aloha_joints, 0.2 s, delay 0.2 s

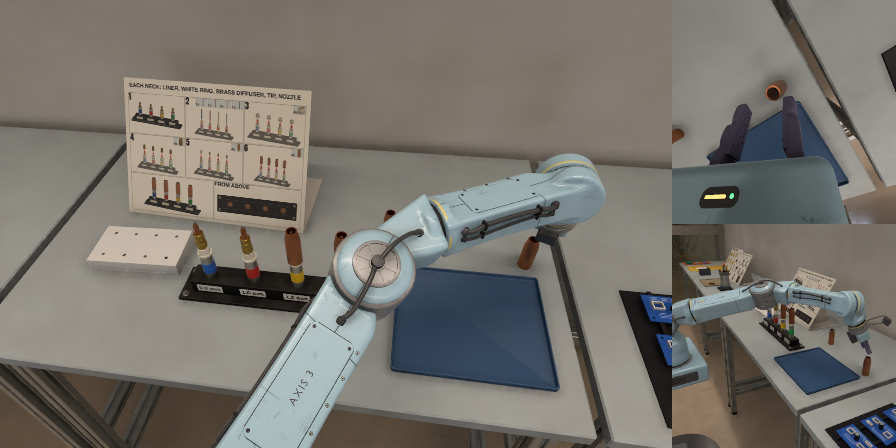R joints 22 74 -73 47 63 81 114, 651 -507 114, 42 -22 -88, -46 -89 0, 39. Torso joints 505. Base. Camera 48 -173 717, 71 6 -70, 6 -100 -3
[0.384, 1.284, -1.282, 0.826, 1.092, 1.406, 1.993, 0.54, 0.505, 0.000, 0.000, 0.000]

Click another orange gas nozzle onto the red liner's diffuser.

[0.395, 1.300, -1.276, 0.815, 1.128, 1.361, 2.016, 0.54, 0.505, 0.000, 0.000, 0.000]
